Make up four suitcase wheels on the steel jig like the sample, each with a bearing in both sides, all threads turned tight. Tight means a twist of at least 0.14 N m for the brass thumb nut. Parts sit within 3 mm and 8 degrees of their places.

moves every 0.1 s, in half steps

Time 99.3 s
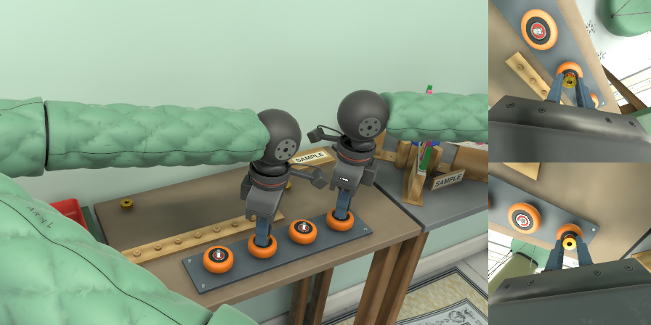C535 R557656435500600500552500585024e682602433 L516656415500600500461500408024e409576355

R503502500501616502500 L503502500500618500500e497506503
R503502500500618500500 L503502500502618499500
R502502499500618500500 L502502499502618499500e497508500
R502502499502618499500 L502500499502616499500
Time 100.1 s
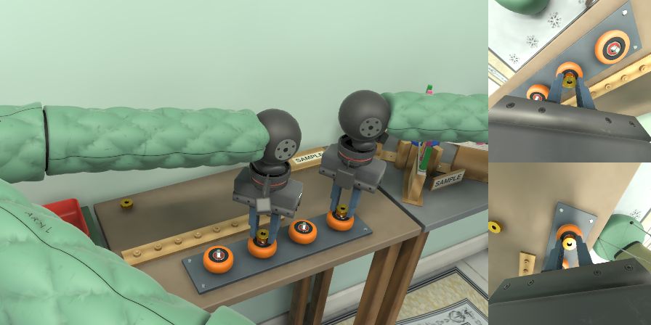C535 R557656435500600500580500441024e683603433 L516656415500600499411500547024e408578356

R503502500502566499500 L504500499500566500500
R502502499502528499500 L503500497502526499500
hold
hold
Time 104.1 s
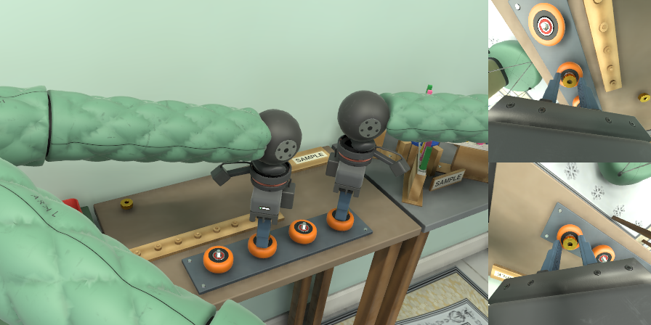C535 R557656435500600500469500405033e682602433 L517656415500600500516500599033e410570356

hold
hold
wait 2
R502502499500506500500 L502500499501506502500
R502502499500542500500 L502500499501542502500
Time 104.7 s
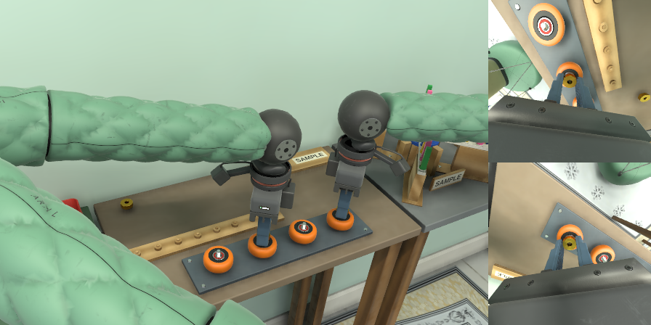C535 R557656435500600500468500405024e682602433 L517656415500600500517500598024e410570356

R502502499501584502500 L502500499500586500500e500508503
R502502499501612502500 L502500499500612500500
R502502499501618502500e498500501 L502500499500616500500e500506503
R502502499500620500500 L502500499500618500500
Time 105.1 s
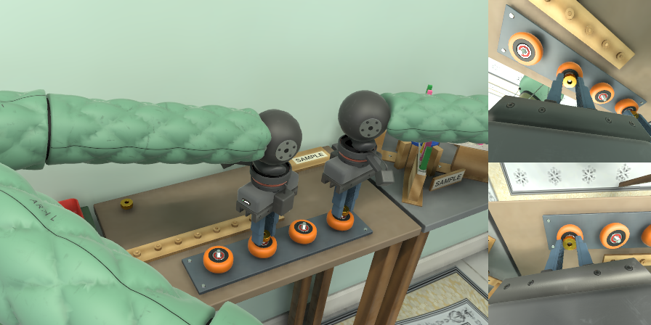C535 R557656435500600500415500447024e682603433 L517656415500600500576500565024e410572356

R502502499500616500500 L502502499500618500500e501504504
R502502499500618500500 L502502499501620502500
R502502499501618502500e498500501 L502500499501618502500e500504503
R502502499501618502500 L502500499500616500500
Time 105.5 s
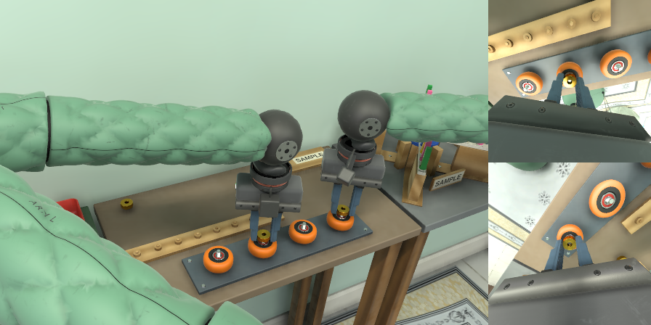C535 R557656435500600500404501526024e682603433 L517656415500600500599500488024e410573356

R502502499501620502500 L502500499500620500500e498508501
R500502500500618500500 L502500499500618500500
R500502500500616500500e496498501 L502502499500616500500e500504503
R500502500503618500500 L503502500500618500500
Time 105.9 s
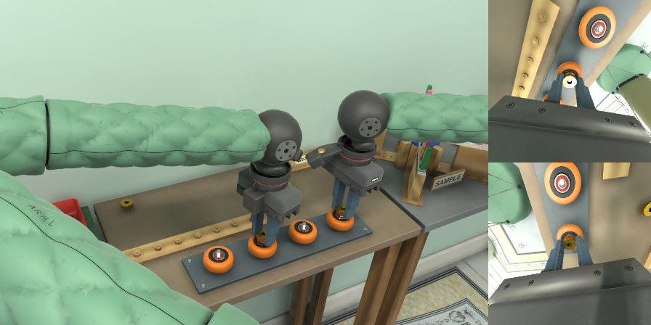C535 R557656435501600499455501589024e682603433 L516656415500600500558500419024e409575356

R500502500503620500500 L503502500502620499500e503504503
R500502500501618502500 L502500499502618499500
R500502500501616502500e500500500 L502500499502616499500e500504500
R502502499501618502500 L502502499500618500500
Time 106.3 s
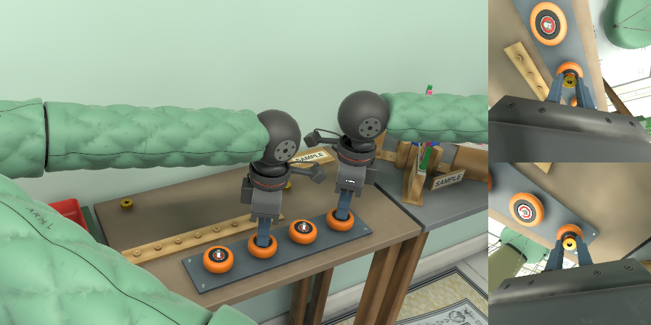C535 R557656435500600499536501593024e682603433 L516656415501600500478500402024e409576355

R503502500501616502500 L502502499501616502500
R503502500501618502500e500502500 L502502499500618500500e500506503
R503502500500618500500 L502502499500618500500
R502502499502618499500 L502502499500618500500e501504504
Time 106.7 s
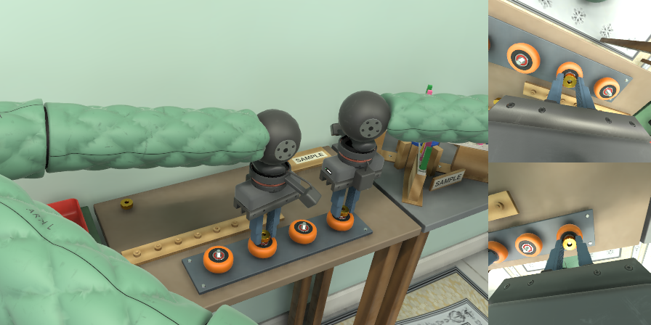C535 R557656435500600499593501536024e683603433 L516656415500600499413500450024e409577356

R503502500502616499500 L502502499502616499500
R503502500502618499500e497498500 L502502499502616499500e501502502
R503502500500620500500 L502502499500620500500
R503502500500616500500 L502502499501618502500
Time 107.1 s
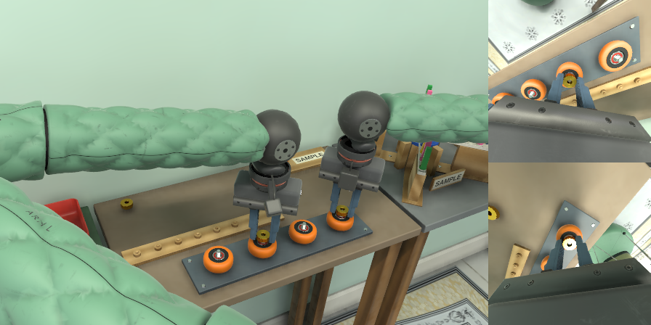C535 R557656435500600500589500455024e682603433 L516656415500600499405500531024e409578356

R503502500500584500500e498498501 L502500499500584500500e500506503
R502502499502540499500 L502500499500540500500
hold
hold
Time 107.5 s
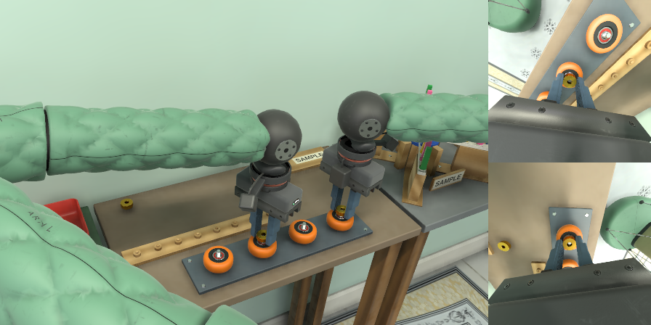C535 R557656435500600500567500426024e682602433 L516656415500600499423500564024e409578356

R503502500501500502510 L502500499500498500510
R503502500501500502509 L502500499502500499509
hold
hold
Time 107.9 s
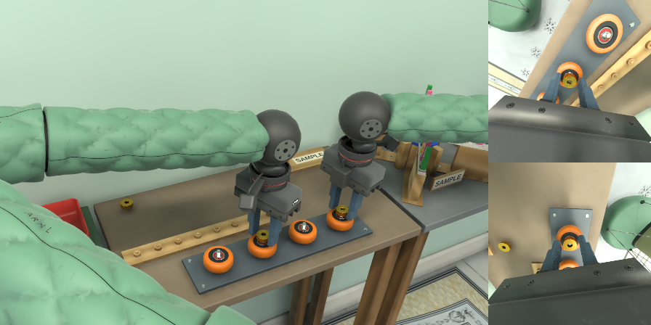C535 R557656435500600500567500425034e683602433 L516656415500600500423501564033e408579355

R500500497500498500500 L503502497500498500500
R500500497500466500500 L503502497498466501500
R502500499500422500500 L502500499498422501500e504494505
R502500499500392500500 L502500499501392502500
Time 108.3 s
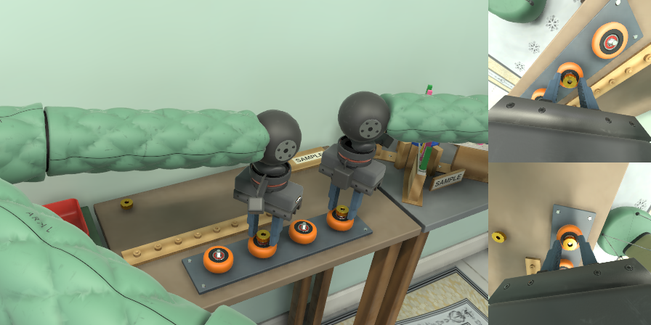C535 R557656435500600500583500444033e682603433 L517656415500600499410501543033e409578356

R503500497500384500500e498500501 L502500499501384502500e503494503
R503500497500384500500 L502500499500384500500
R502500499500380500500 L502500499500380500500e501494502
R502502499500380500500 L502502499500380500500
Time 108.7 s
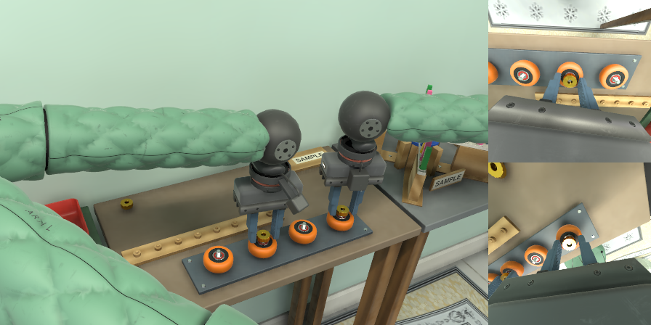C535 R557656435500600500597500523033e682603433 L516656415501600500407500462033e409577355

R502500499500384500500e497500500 L502500499500382500500e505492503
R502500499500382500500 L502500499500382500500
R502500499500380500500 L503500497500382500500e503494503
R502502499500382500500 L502502499500382500500
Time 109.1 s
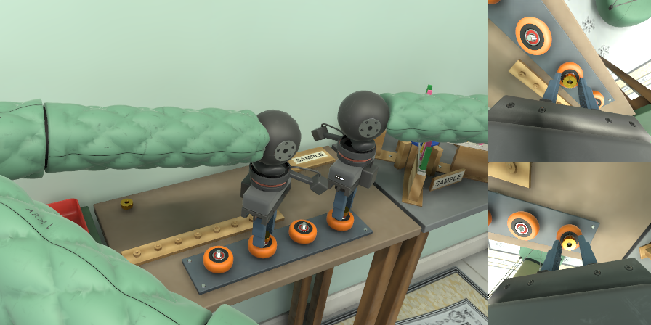C535 R557656435500600499548500588033e682603433 L517656415501600500466500406033e409576355

R502500499501384502500e500498500 L502500499498384501500e504492505
R503502497501382502500 L502500499498382501500
R503500497500384500500 L502500499501384502500e503492503
R502500499500384500500 L502500499501382502500
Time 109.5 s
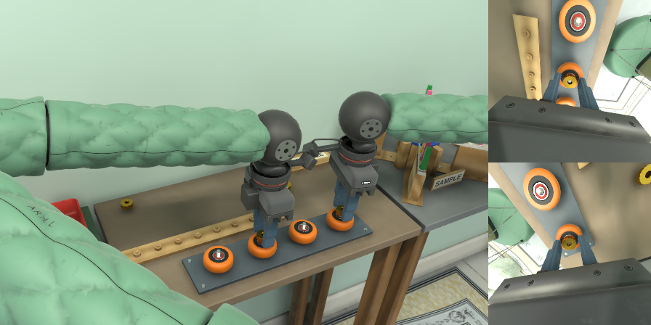C535 R557656435500600500469500595033e682603433 L517656415500600500545500411033e409575356

R500500500500380500500e496498501 L502500499500380500500e507490505
R502502499500380500500 L502502499500380500500
R503500497500382500500 L502500499500384500500e503492503
R503500497501384502500 L503500497500384500500
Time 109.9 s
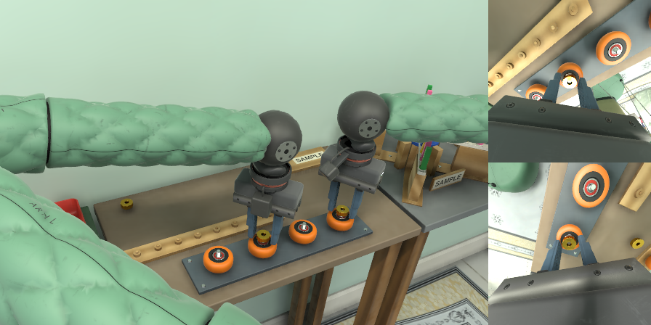C535 R557656435500600499409501541033e682603433 L516656415500600500596500473033e410574356

R502500499501382502500 L502500499500380500500e501492502
R502502499500384500500e497500503 L502502499500382500500
R502500499500382500500 L502500499500382500500
R502500499500382500500 L502500496500382500500e507492505
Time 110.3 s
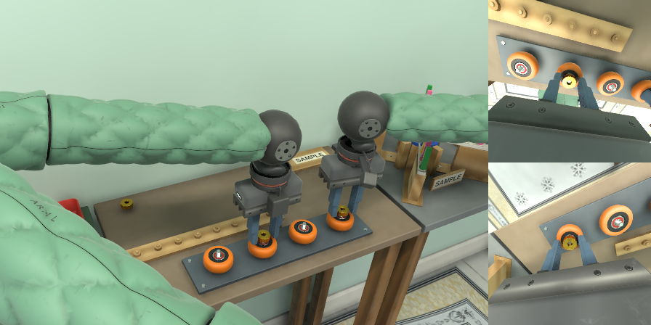C535 R557656435500600500408500460033e682603433 L516656415500600500585500553033e410572356

R502502499500380500500 L502500496500382500500
R502500499501382502500e498498501 L502500499500382500500e505488503
R502502499501408502500 L502502499500408500500
R502500499500450500500 L503500500501450502500
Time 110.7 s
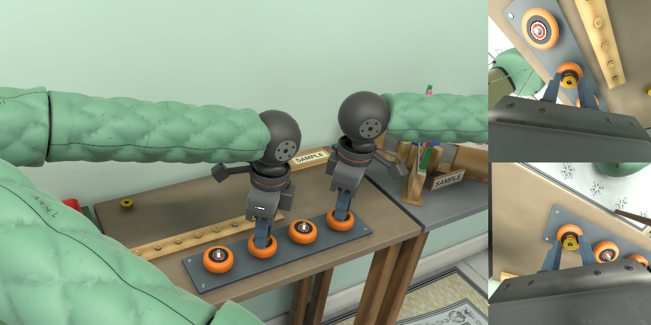C535 R557656435500600500463500407033e682602433 L516656415500600500522500597033e410570356

R500502497500486500500
R502500499 L502500499
hold
L502500499500500500500
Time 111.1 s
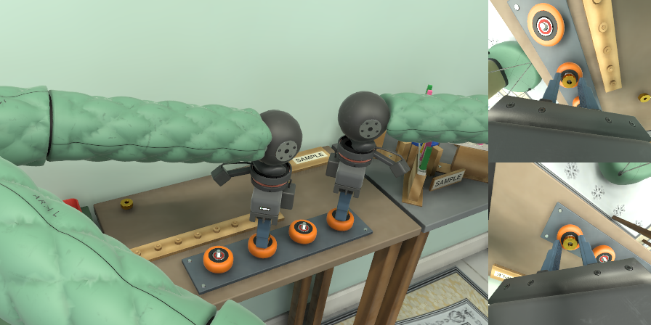C535 R557656435500600500469500405033e682602433 L516656415500600500516500599033e411570356

R500500497500500500477 L502500499500500500477
hold
hold
hold
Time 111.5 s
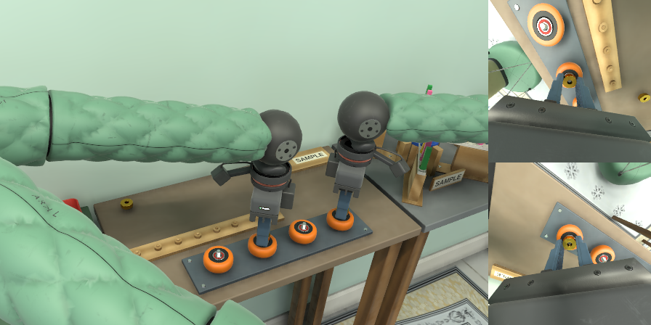C535 R557656435500600500469500405024e682602433 L516656415500600500516500599024e411570356

R503500497500508500500 L503502497500508500500
R503500497500546500500 L503502497500546500500
R502502499500588500500 L502502499500588500500e500508503
R502502499500612500500e498500501 L502502499500612500500
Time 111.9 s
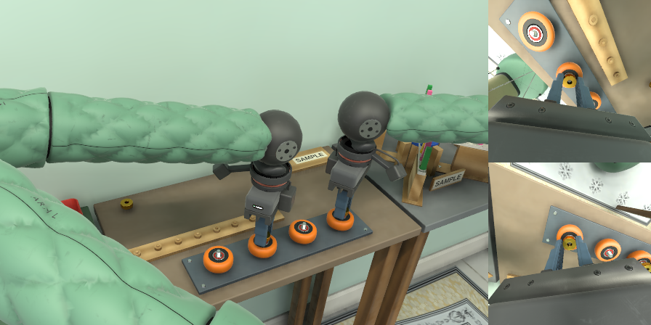C535 R557656435500600500442500419024e682603433 L517656415500600500545500589024e410571356

R502502499500618500500 L502502499500618500500
R502502499501620502500 L502502499500620500500e501506504
R502502499501620502500 L502502499500620500500
R502502499501616502500e498500501 L502502499501616502500
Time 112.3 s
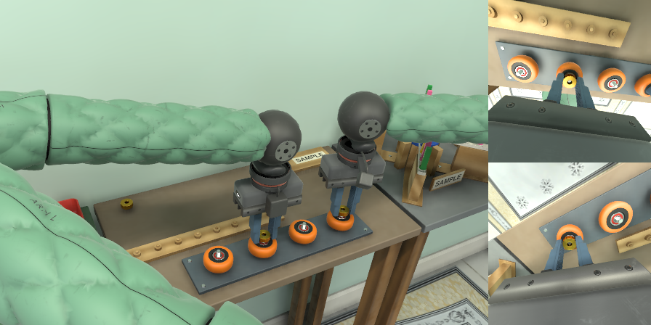C535 R557656435500600500401500487024e682603433 L517656415500600500596500527024e410572356

R502502499500620500500 L502502499501620502500e501506504
R502502499500618500500 L502502499500618500500
R502502499501618502500 L502502499500618500500e500506503
R500502500501618502500 L502502499501618502500
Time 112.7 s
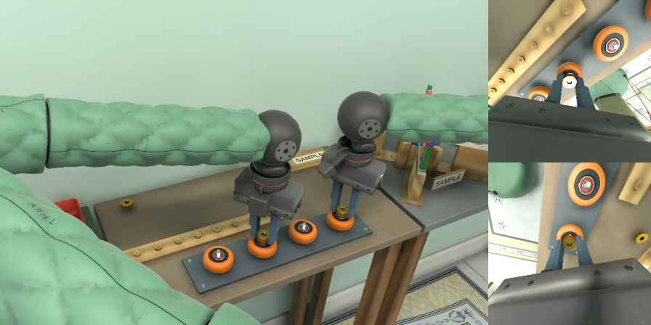C535 R557656435501600500424501566024e682603433 L517656415501600500585499447024e409574356

R500502500501616502500e500502500 L502502499501616502500e501504504
R500502500501618502500 L500502500500616500500
R500500500501618502500 L500502500500616500500e498506501
R500502500501616502500e498500501 L502502499502616499500
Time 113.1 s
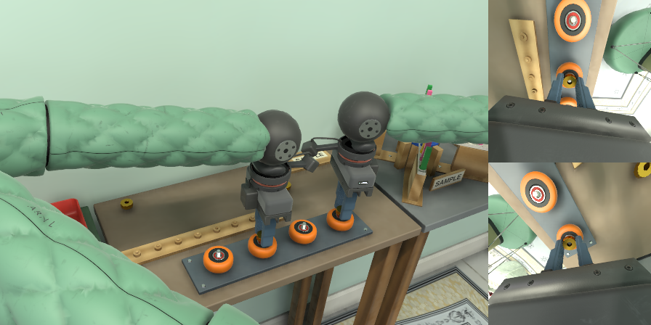C535 R557656435500600499497501600024e682603433 L517656415501600499519499402024e409575356

R501502502501618502500 L502502499503620500500
R503502500501616502500 L502500499503618500500e500508503
R503502500500618500500 L502500499500618500500
R503502500502618499500 L503502500500616500500e501502504
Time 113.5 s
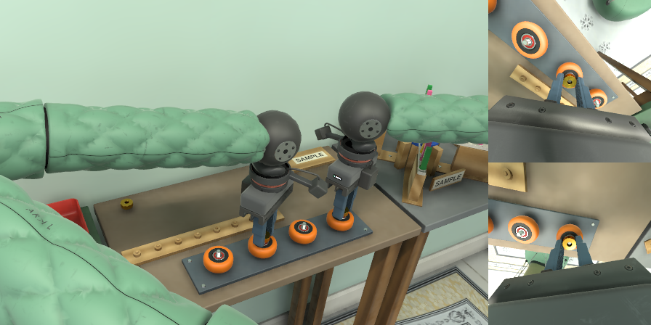C535 R557656435500600499572501570024e682603433 L516656415500600500439500420024e409577356

R502502499502618499500e498500501 L502502499500618500500
R503502500503618500500 L502502499502618499500
R503502500500616500500e498498501 L502500499502616499500e497508500
R503502500500620500500 L502500499502620499500
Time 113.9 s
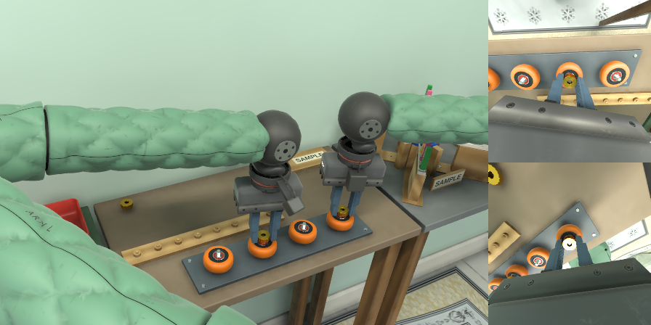C535 R557656435500600500600500494024e682603433 L516656415500600499400500491024e409578356

R503502500500618500500 L503502500500618500500e502502506
R503502500502616499500 L503502500500616500500
R503502500502582499500 L503502500500582500500
L502500499502536499500
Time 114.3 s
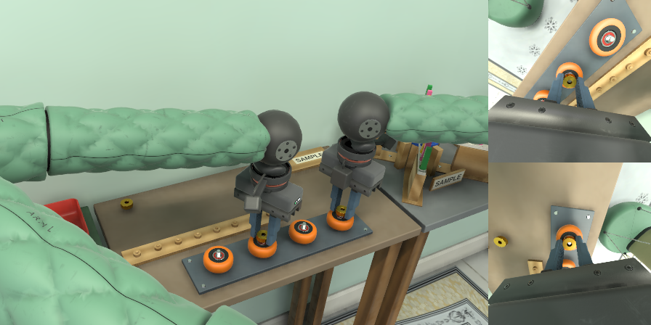C535 R557657435500600499570500428024e682603433 L516656415500600499420500561024e409579356

R502502499501508502500
hold
hold
R503500500502500499510 L503500497500500500510
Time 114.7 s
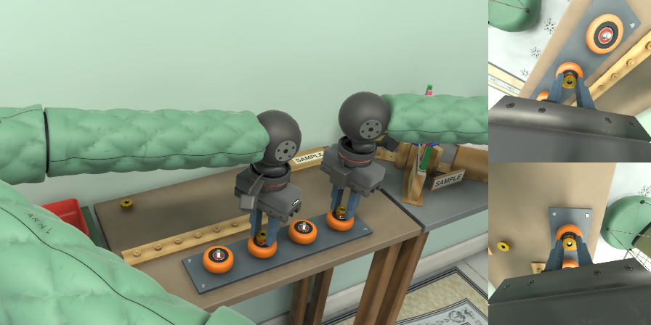C535 R557657435500600500567500426024e683604433 L516656415500600499423500563024e408579356

R503500500502500499509 L503500497500500500509
hold
hold
hold
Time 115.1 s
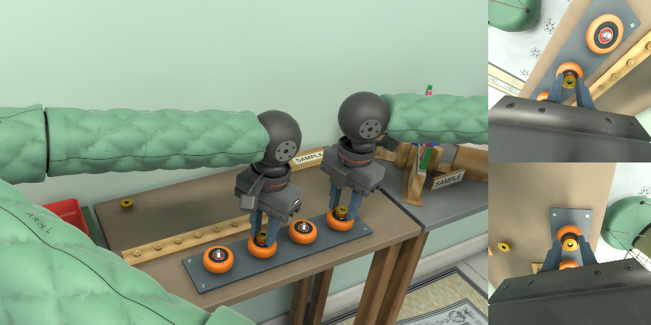C535 R557656435500600500567500426033e682603433 L516656415500600500423500563024e408579356

hold
R500502497500498500500 L502502499500498500500
R500502497500462500500e498498501 L502502499500464500500e503494503
R502502499500418500500 L502502499500418500500
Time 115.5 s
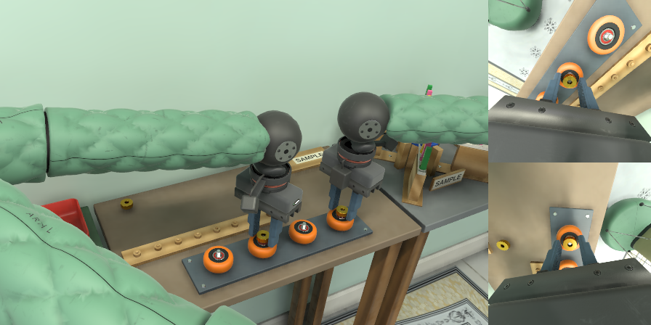C535 R557657435500600500573500432033e682603433 L517657415500600499418500557033e408579356

R502500499500390500500 L502500499500390500500e505492503
R502500499500382500500 L502500499500382500500
R502500499500382500500e498498501 L502498499501382502500e501494502
R503500497500382500500 L502500499501380502500
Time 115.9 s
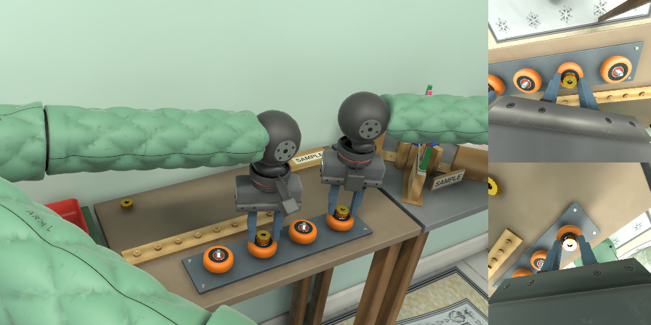C535 R557657435500600500600500504033e682603433 L517656415500600500402500481033e409578355

R503500497500382500500 L502500499500382500500e507494505
R502502499500384500500 L502502499500384500500
R502500499500380500500e496500501 L502500499500382500500e501494502
R502500499500380500500 L502502499500382500500
